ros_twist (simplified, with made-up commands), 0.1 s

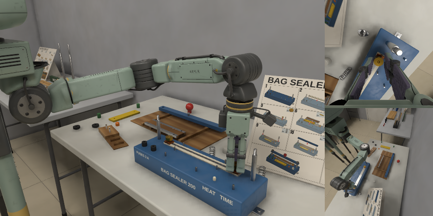R 556 -485 94, 0 0 -100, -88 -48 0, 29. Base. Camera 17 -796 462, 64 69 -33, 73 -69 -4

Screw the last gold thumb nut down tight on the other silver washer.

twist: {linear: {x: 0.000, y: -0.003, z: -0.006}, angular: {x: 0.00, y: 0.00, z: 1.98}}
gripper: {position: 0.029}
cmd_vel: {linear: {x: 0.000, y: 0.000}, angular: {z: 0.00}}
